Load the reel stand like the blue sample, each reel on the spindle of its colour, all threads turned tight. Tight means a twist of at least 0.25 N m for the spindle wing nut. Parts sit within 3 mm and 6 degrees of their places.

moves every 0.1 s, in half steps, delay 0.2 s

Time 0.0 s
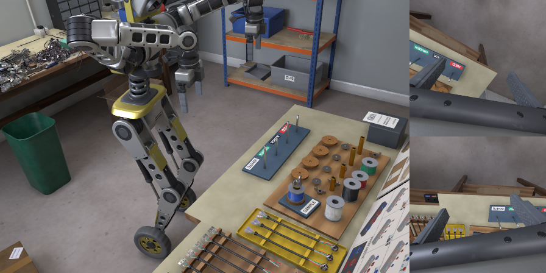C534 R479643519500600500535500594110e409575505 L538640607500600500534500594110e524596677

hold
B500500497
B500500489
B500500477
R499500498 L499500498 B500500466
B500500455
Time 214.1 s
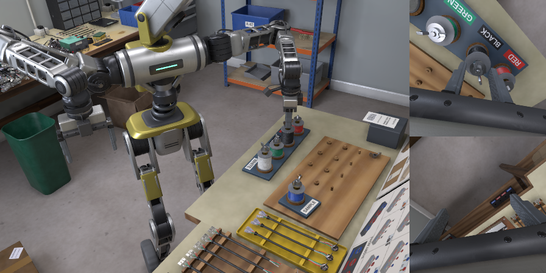C534 R413643455500600500591500540110e354575495 L564687549500600500514500599040e563624620

L517488493
L535480486499498498500
L565488475500496494500
L590504467499496492500
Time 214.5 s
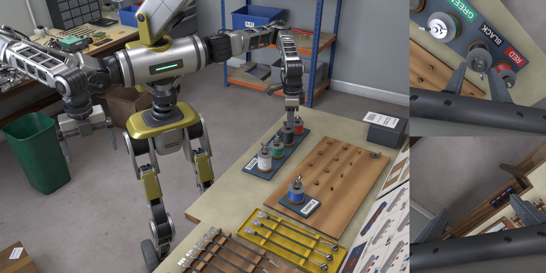C534 R413643455500600500591500540110e354575495 L566686548500600500515500599040e564624620

L601516463499494492500
L605520461499494492500
L605522461499496492500
L604524464499496492500
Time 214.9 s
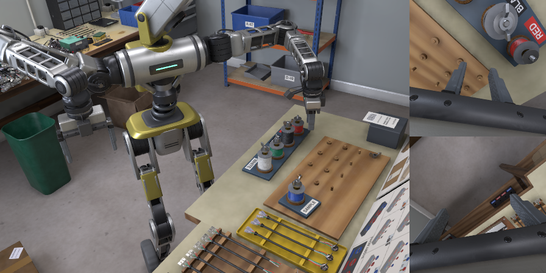C534 R413643455500600500591500540110e354575495 L586687541505600500510500599040e568622613

L604526464499494492500
L603526462499494492500
Re500500500 L603528462498496490500e518492418
L601530463498496490500
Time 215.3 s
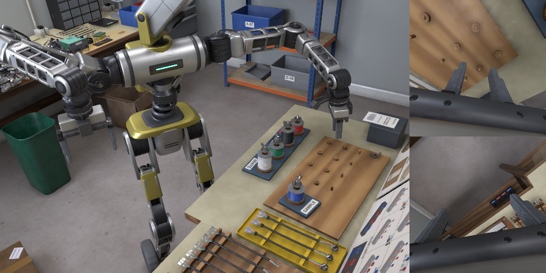C534 R413643455500600500591500540110e354575495 L609692533510599500506500600040e574620599

L601530463498494490500
L590532467499494492500
L570528475500496494500
L547522484
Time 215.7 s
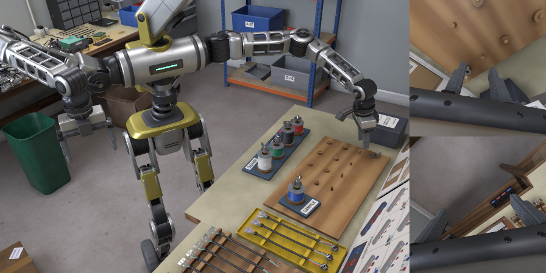C534 R413643455500600500591500540110e354575495 L631698525516599500503500600040e577620580

L522512491
L507504497499500498500
hold
hold
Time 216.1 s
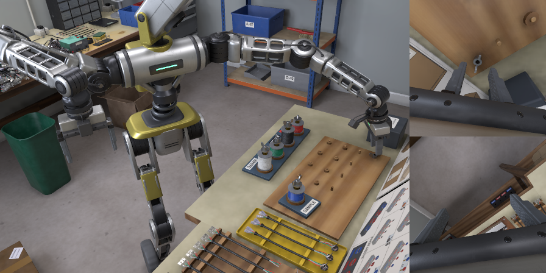C534 R413643455500600500591500540110e354575495 L639702522518598500501500600040e576625565

L497518499499500498489
L497534497499498498500
L497536499
L499526498
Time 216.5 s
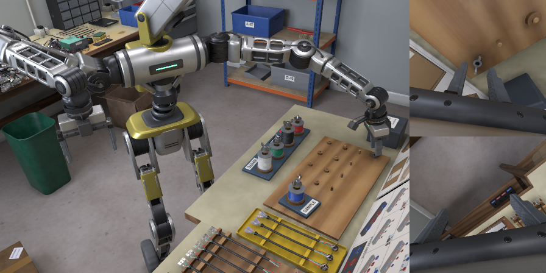C534 R413643455500600500591500540110e354575495 L639703522519598499501500600035e576625566

L500514500
hold
hold
hold
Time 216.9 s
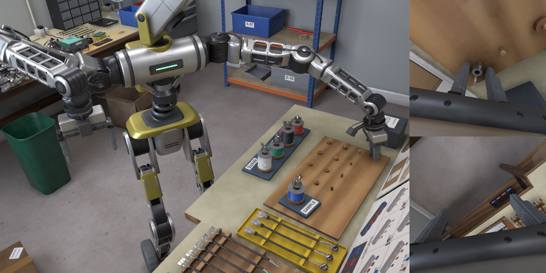C534 R413643455500600500591500540110e354575495 L639709522520598500500500600029e575629563

L500500500500500500471
hold
hold
hold
hold
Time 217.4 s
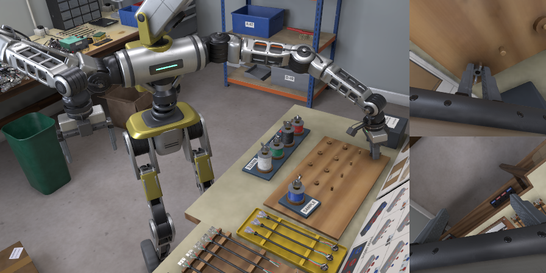C534 R413643455500600500591500540110e354575495 L639709522520598499500500600016e575629563

hold
L496490501
L491474505
L477458518
L455454534
L439456547
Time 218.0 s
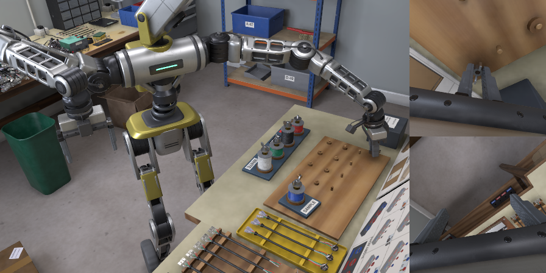C534 R413643455500600500591500540110e354575495 L637706522520598499501500600016e576626566

L427460554
L421464556
L422468558
L421472561
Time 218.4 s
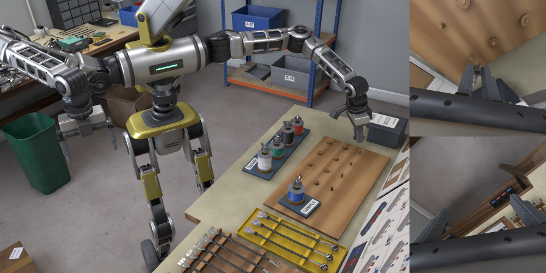C534 R413643455500600500591500540110e354575495 L624696533520598499500501600016e576619588

L421474561
L420476559e457522583
L418478560
L419482562
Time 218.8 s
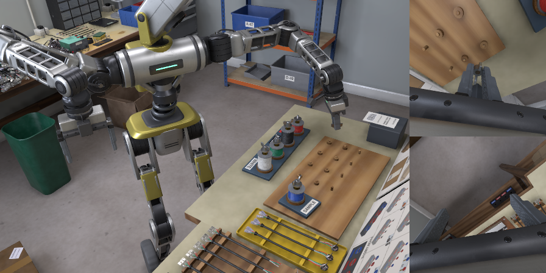C534 R413643455500600500591500540110e354575495 L606690546520598499500501600016e570621610

L419484563503498501500
L419486562e440516566
L422488558e435516564
L439496547500500500500e442514548
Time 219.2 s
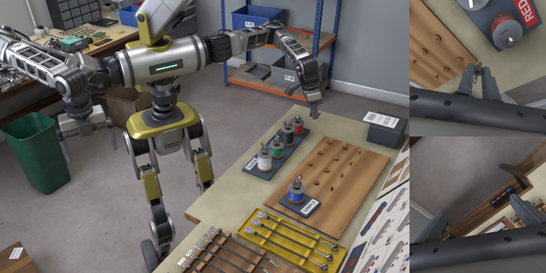C534 R413643455500600500591500540110e354575495 L589686559520598499500501600016e559626626

L462512530
L484520513
L495512504
hold
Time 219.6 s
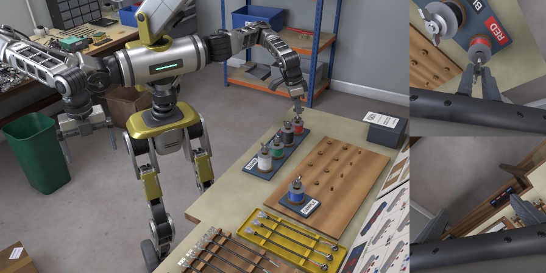C534 R413643455500600500591500540110e354575494 L577686567520598499499501600016e547629637

L500500500
hold
L502502499
L502504499
L502506499
L502506499
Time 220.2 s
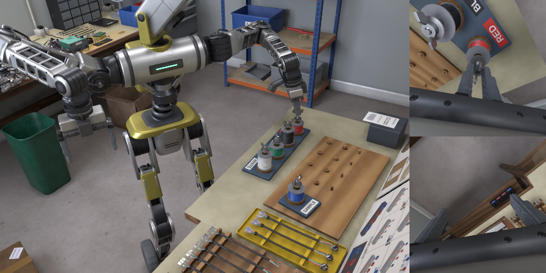C534 R413643455500600500591500540110e354575494 L577687568520598500499500600016e546628637

L502508499
L500508500
L500508500
L500510500
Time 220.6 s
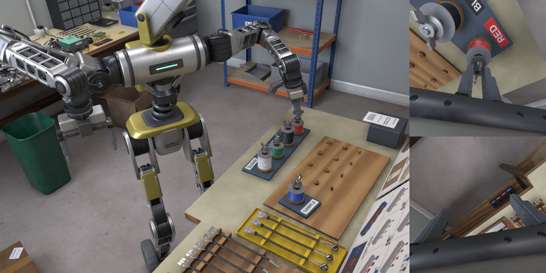C534 R413643455500600500591500540110e354575494 L578689567520598500500500600016e547628637

L500508500
L500506500
L500506500
L500506500
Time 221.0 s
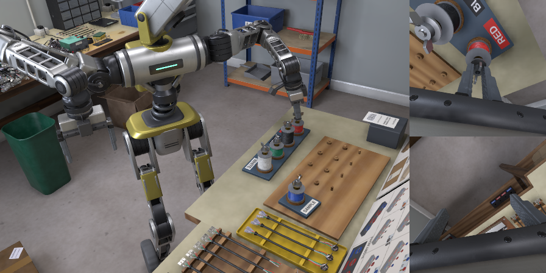C534 R413643455500600500591500540110e354575494 L577691567520598500500500600016e547628636

L500508500
L500510500
L502500499
hold
hold
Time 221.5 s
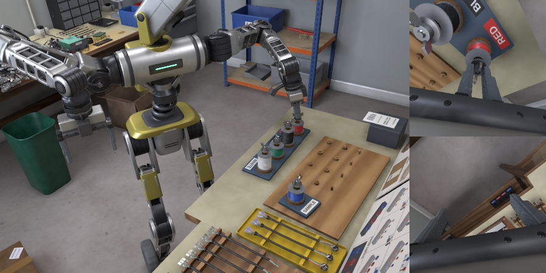C534 R413643455500600500591500540110e354575494 L577691567521598500499500600016e547628636

hold
hold
hold
L502500499500516500500
L502500499500532500500
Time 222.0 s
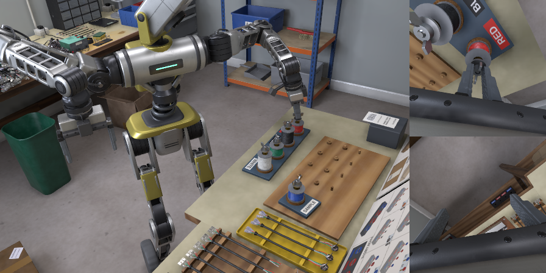C534 R413643455500600500591500540110e354575494 L577691567520598500499500600016e547627636

L502500499500540500500e487500510
L502500499500540500500
L502500499499540498500
L502500499500540500500
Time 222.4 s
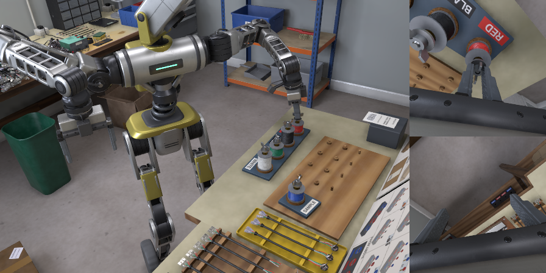C534 R413643455500600500591500540110e354575494 L577691567519598495522500598016e545627638

L502500499500538500500
L501500497500538500500e493498505
L501500497500538500500
L501500497497536499500
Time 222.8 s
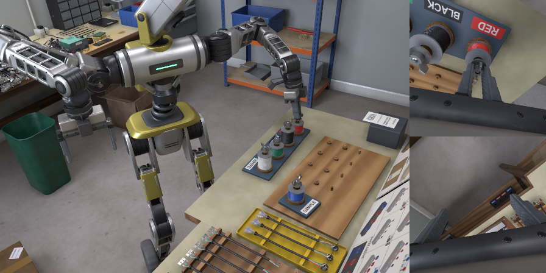C534 R413643455500600500591500540110e354575494 L577691567517598490549500587016e543625639

L501500497499524498500
hold
hold
L500500500500500500500
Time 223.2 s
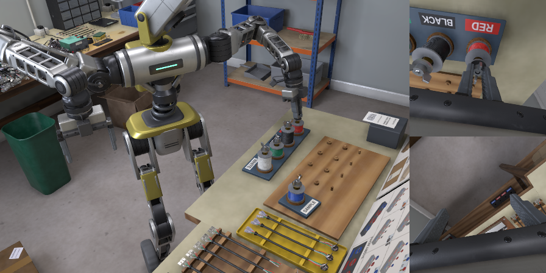C534 R413643455500600500591500540110e354575494 L577691567515598487567500575016e542624640

hold
hold
hold
L500500500500500500511
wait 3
L500500500
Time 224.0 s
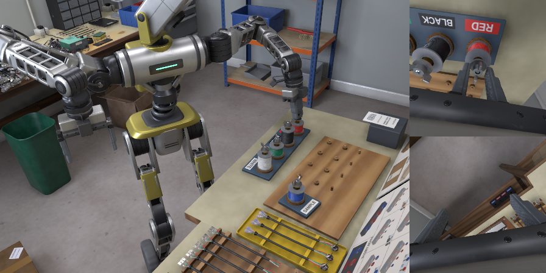C534 R413643455500600500591500540110e354575494 L577691567515598486567500574027e542624640

L500490500
L502478499
L501470497
L499468498501500502500
L491480493508500510500
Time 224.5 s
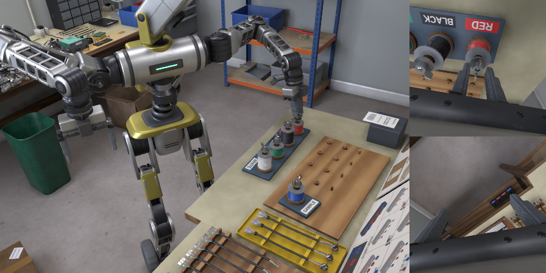C534 R413643455500600500591500540110e354575494 L578689567515598486567500575027e542624641

L483496485515500518500
L481506479518500519500e555496459
L481506479515500516500e547500460
L487504488511500511500e530500473
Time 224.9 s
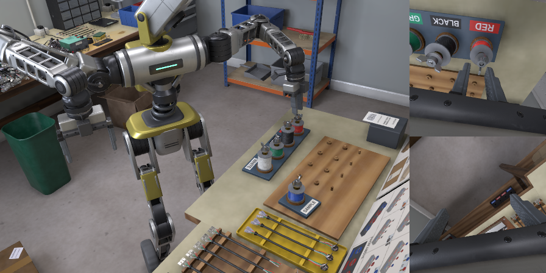C534 R413643455500600500591500540110e354575494 L576684566508599492567501574027e547622637

hold
hold
L500500500
L500500500500496500473
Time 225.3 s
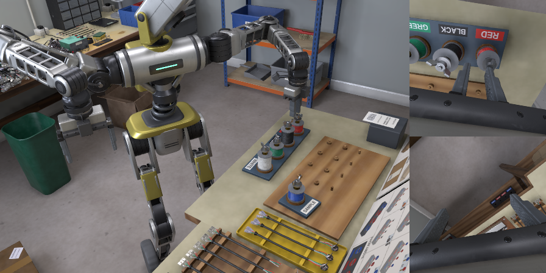C534 R413643455500600500591500540110e354575494 L573685563500600500567500575027e554622632

L500500500500466500500
L500500500500428500500
L499500498500406500500e499504503
L499500498500404500500
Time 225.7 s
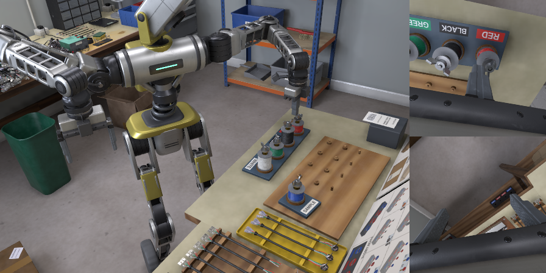C534 R413643455500600500591500540110e354575494 L573685563500600500559500581000e554622632

L500504500500434500500
L500510500499472498500e497506503
L500514500499482498500
L501516502500472500500
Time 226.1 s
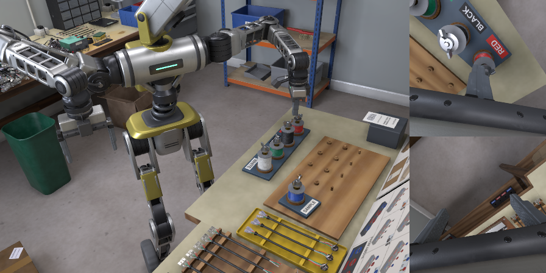C534 R413643455500600500591500540110e354575494 L573686563500600500500500600000e554622631

L494512517500464500500
L487504537500462500500
L499500548498462501500e457504534
L520500546500462500500e465508526
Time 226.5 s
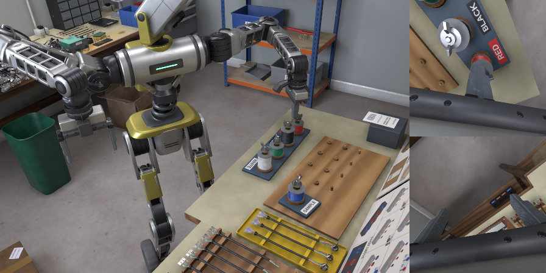C534 R413643455500600500591500540110e354575494 L573689564500600500480500598000e553623633

L539502528500462500500e487510510
L551500510500462500500
L549500488502462499500
L535500463502462499500
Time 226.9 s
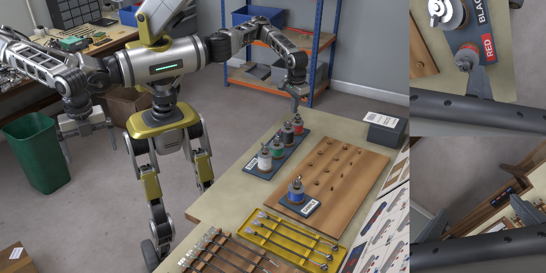C534 R413643455500600500591500540110e354575495 L575689572500600499453501588000e546624638

L515500451499462498500
L491500450499464498500
L468500461500464500500e519502482
L453500478498462501500e501508497
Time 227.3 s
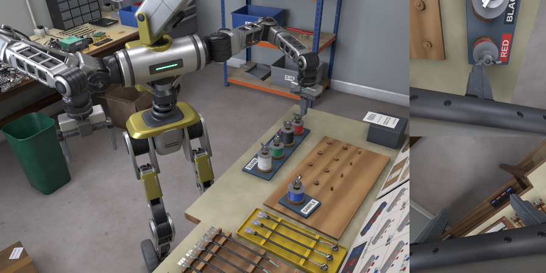C534 R413643455500600500591500540110e354575494 L583689567500600500430500571000e553624632

L450500504498462501500
L458500529500462500500
L474500544501462502500
L498500550501462502500
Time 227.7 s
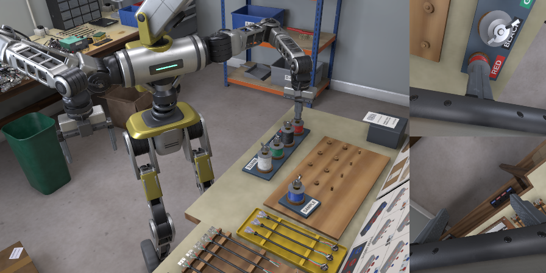C534 R413643455500600500591500540110e354575494 L575689562500600499413501549000e554624631

L523502543500462500500e467508526
L542502531500460500500e488512507
L550502506500460500500
L549500483502462499500
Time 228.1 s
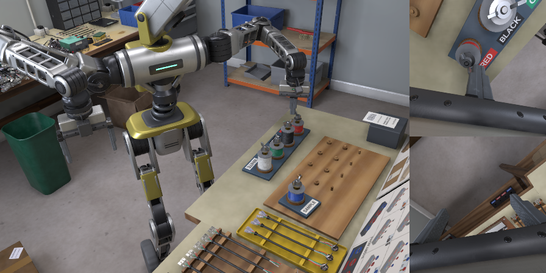C534 R413643455500600500591500540110e354575495 L574689571500600499402500522000e546625638

L534500461502462499500
L513500450500462500500
L486500452499462498500
L464500462499462498500e514504486
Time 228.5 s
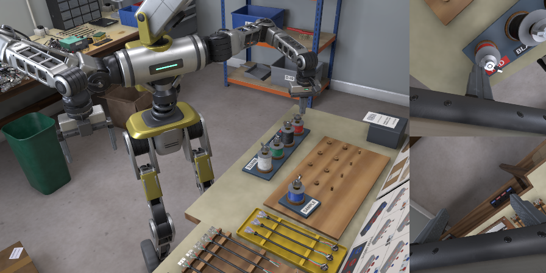C534 R413643455500600500591500540110e354575494 L582689570500600500400500496000e551625633

L452500486500462500500e495510504
L449500507498462501500
L462500530500462500500
L479500547501462502500
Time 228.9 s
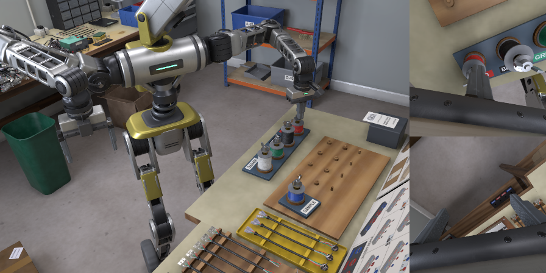C534 R413643455500600500591500540110e354575495 L578689562500600500405500468000e555626630

L502500551501462502500
L526502544500462500500e468510523
L544502524500462500500
L553502503500462500500
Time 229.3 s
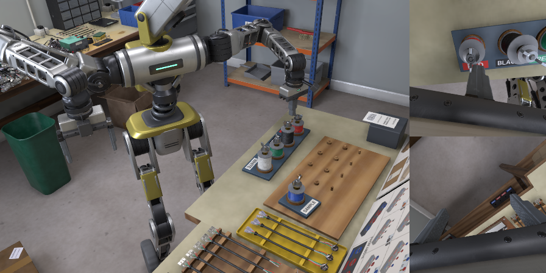C534 R413643455500600500591500540110e354575494 L572689570500600499421500439000e547626637

L545500478500462500500
L531500458502462499500
L507500450502462499500
L482500453500462500500e528506472
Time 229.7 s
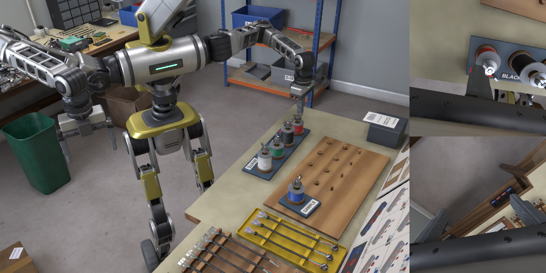C534 R413643455500600500591500541110e354575494 L580690572500600499438499421000e549627635

L461498466497462499500
L450498487499462498500
L452500514500462500500
L462502534499462503500
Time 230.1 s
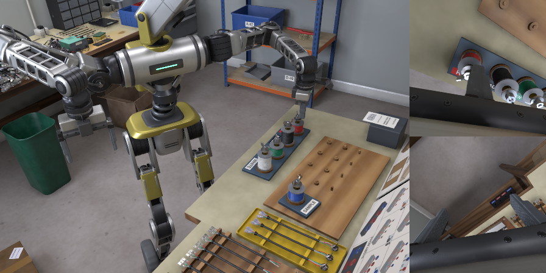C534 R413643455500600500591500540110e354575494 L579690562500600500467500406000e555628630

L483502545499462503500
L506502549501462502500e460512529
L529502540503462501500e476514516
L547500522500462500500
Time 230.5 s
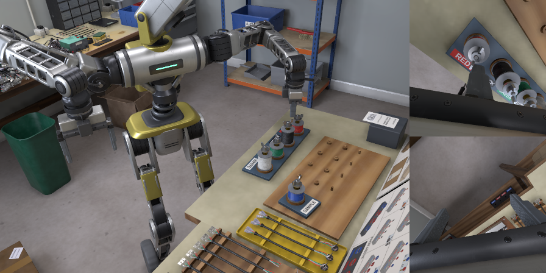C534 R413643455500600500591500540110e354575494 L572690567500600499495499400000e548628636

L551500498500462500500
L546500474501462497500
L524500456502462499500
L506500448500462500500
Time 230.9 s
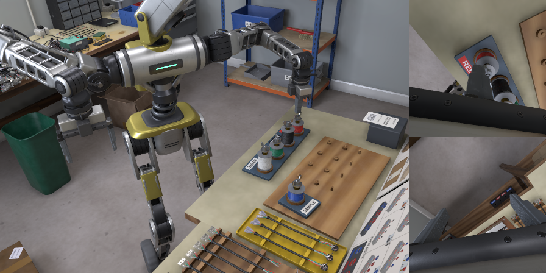C534 R413643455500600500591500540110e354575494 L580690573500600499524499403000e546630637

L480500454500462500500e526502477
L460498468499462498500
L465492481497462499500
L483484496498464501500
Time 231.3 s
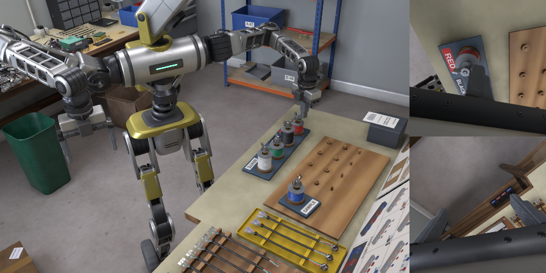C534 R413643455500600500591500540110e354575494 L582690564500600500547500412000e555629630

L492482514501474502500
L489486528
L490492523
L495498510
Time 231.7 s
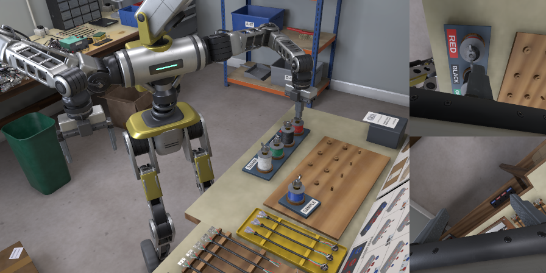C534 R413643455500600500591500540110e354575494 L576687562500600500570500429000e554629631

hold
hold
L504500505500500500527e496508501
L508500510
